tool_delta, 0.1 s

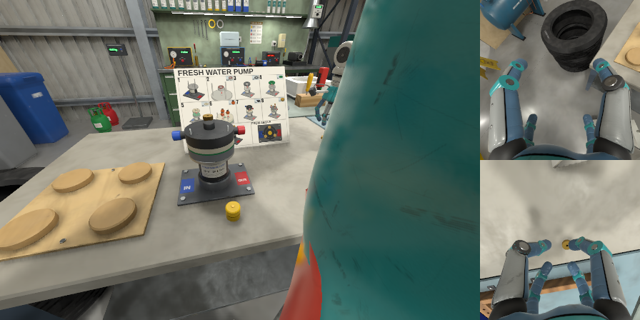R 337 229 596, -1 100 5, 70 -3 72, 40, tips 0 -27 123, 26 0 123, 0 27 123, -27 0 123. L -483 39 -156, -63 71 33, 15 -30 94, 122, tips 0 68 123, 68 0 123, 0 -67 124, -68 0 123. Base. Head -58 35. Camera 324, 0 57 82, 100 0 0

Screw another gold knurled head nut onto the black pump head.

R492518523503495486501i500500500m500500500r500500500 L500500500500500500501t500500500i500500500m500501500r501500500 B500500500 E501500
